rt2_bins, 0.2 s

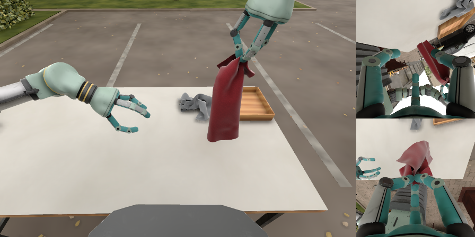R 524 -169 1204, 1 19 -98, -61 -78 -16, 1, tips 0 -12 144, 8 0 146, -6 1 146. L 493 123 1016, 0 -82 -58, 100 1 -1, 74, tips 0 45 147, 38 -22 146, -39 -23 147. Base. Head 0 45. Camera 108 1 1396, 70 0 -71, 0 -100 0

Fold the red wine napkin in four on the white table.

0 127 131 128 129 125 142 219 128 128 128 128 128 128 128 128 128 134 122 129 119 128 127 123 128 128 128 128 128 128 128 128 128 128 128 128 128 128
